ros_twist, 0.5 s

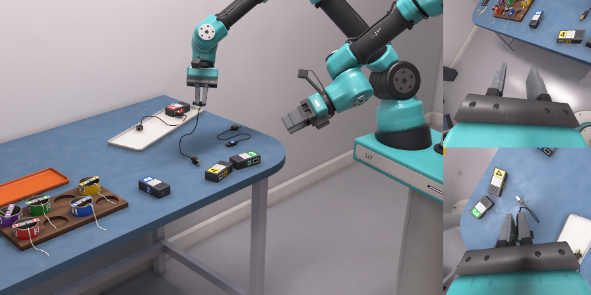R 629 -436 191, 34 41 -85, 82 -56 6, 9. L 598 -46 242, 77 -41 -49, -63 -53 -57, 39. Camera 1596 1137 875, -50 -76 -41, -83 55 0

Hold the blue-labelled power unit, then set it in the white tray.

right_twist: {linear: {x: -0.061, y: 0.030, z: -0.223}, angular: {x: -0.11, y: 0.19, z: 0.36}}
right_gripper: {position: 0.001}
left_twist: {linear: {x: 0.000, y: 0.000, z: 0.000}, angular: {x: 0.00, y: 0.00, z: 0.00}}
left_gripper: {position: 0.039}
